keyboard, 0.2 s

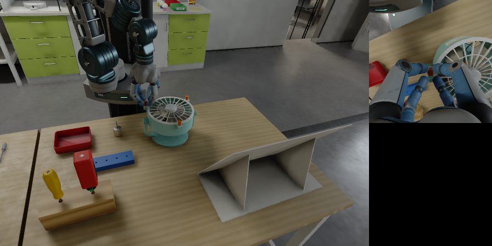R -114 489 741, 0 100 0, 70 0 -71, 22, tips 0 -20 157, 20 0 158, 0 21 158, -21 0 158. Base. Camera 654, 5 62 78, 100 -8 0

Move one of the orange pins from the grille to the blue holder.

> f6
